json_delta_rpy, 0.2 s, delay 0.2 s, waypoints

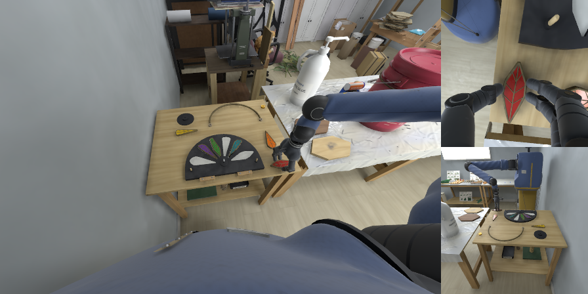R 503 -362 31, 2 1 -100, 98 19 2, 44, tips 0 -33 176, 15 33 178, -15 33 178. Base. Head -4 54. Camera 129 -13 723, 59 -4 -81, -7 -100 -1

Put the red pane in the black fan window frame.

{"arm": {"position": {"x": 8.2, "y": 21.7, "z": 63.6}, "rotation": {"roll": -0.2, "pitch": 0.0, "yaw": 23.0}, "grip": 0.19, "thumb": {"thumb_x": 0.0, "thumb_y": 21.7, "thumb_z": -6.8}, "index": {"index_x": 0.0, "index_y": -16.8, "index_z": -4.8}, "middle": {"middle_x": 0.0, "middle_y": -17.9, "middle_z": -4.9}}}
